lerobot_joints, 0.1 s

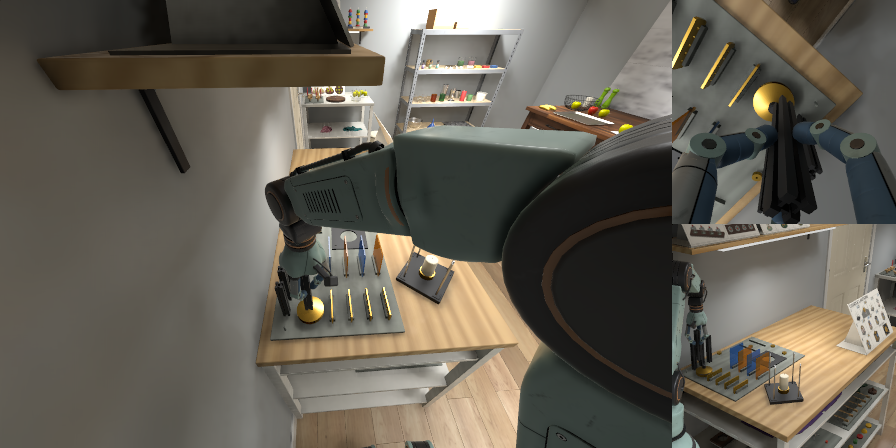R joints -34 10 103 -5 59 -61, 363 250 198, 0 2 -100, -14 99 2, 17, tips 0 -15 145, 16 8 146, -15 7 146. Torso joints 260. Base. Head -5 41. Camera 57 203 657, 75 -6 -66, -8 -100 0
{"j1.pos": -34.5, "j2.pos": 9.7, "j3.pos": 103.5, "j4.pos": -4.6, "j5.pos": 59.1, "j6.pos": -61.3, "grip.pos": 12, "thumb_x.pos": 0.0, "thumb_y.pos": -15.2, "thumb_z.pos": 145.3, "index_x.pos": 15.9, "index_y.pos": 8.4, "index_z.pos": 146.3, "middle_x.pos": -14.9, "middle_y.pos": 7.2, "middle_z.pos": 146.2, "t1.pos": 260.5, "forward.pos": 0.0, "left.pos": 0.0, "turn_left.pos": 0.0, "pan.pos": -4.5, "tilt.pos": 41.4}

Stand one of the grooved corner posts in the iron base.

{"j1.pos": -27.6, "j2.pos": 5.5, "j3.pos": 105.2, "j4.pos": -3.9, "j5.pos": 61.3, "j6.pos": -63.6, "grip.pos": 1, "thumb_x.pos": 0.0, "thumb_y.pos": -5.5, "thumb_z.pos": 140.5, "index_x.pos": -2.0, "index_y.pos": 0.5, "index_z.pos": 136.5, "middle_x.pos": 2.0, "middle_y.pos": 0.2, "middle_z.pos": 137.3, "t1.pos": 260.5, "forward.pos": 0.0, "left.pos": 0.0, "turn_left.pos": 0.0, "pan.pos": -4.5, "tilt.pos": 41.4}
